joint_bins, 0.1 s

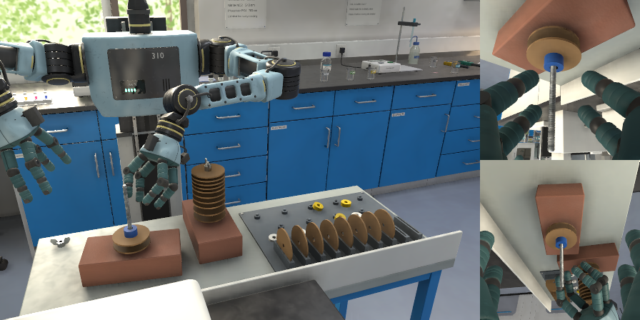R joints 118 56 -116 91 -57 73 38, 522 -232 224, 7 37 -93, -99 17 0, 112, tips 19 -66 131, 19 66 131, -19 66 131, -19 -66 131. L joints 84 26 -90 101 66 -55 -60, 525 -61 150, 39 -47 -79, 77 64 0, 37, tips 18 26 131, 19 -26 131, -19 -26 131, -19 26 131. Torso joints 679. Base. Camera 1255 -88 534, -87 28 -39, 31 95 0

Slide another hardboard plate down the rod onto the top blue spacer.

128 128 128 128 128 128 128 255 128 128 128 128 128 128 128 128 128 128 128 128 133 142 132 137 133 122 131 84 128 128 128 128 128 128 128 128 128 128 128 128 128 128 128 128
